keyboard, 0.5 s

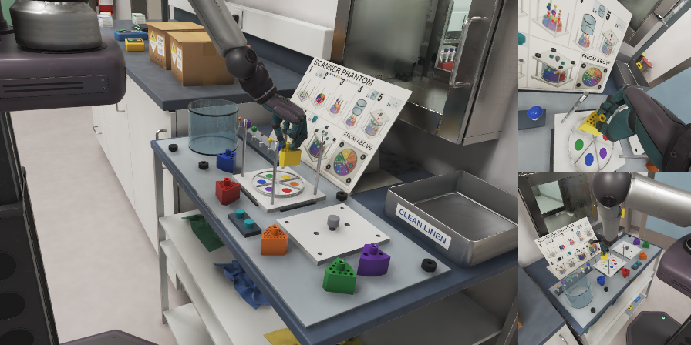R 101 414 1010, 7 100 4, 99 -6 -13, 8, tips 15 34 124, 24 57 125, 6 55 124, -10 43 56, -22 41 51. Base. Camera 1317, 3 44 90, 100 -6 0

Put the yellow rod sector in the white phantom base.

> d1 f34 i1 q1 x8 thumb 0 3 -1
